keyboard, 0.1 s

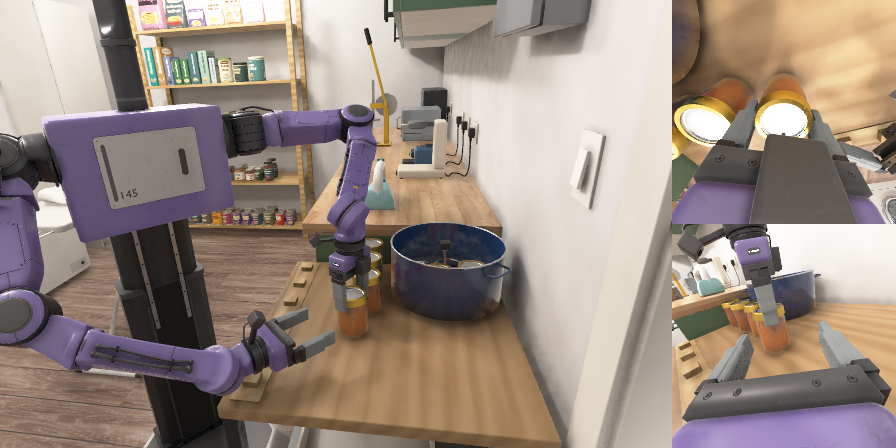R -67 497 686, 81 0 58, 58 0 -81, 92. L 13 495 787, 0 100 0, -63 0 -77, 71. Base. Camera 586, -2 36 93, 100 5 0

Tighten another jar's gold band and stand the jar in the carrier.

L> d1 q1 x9
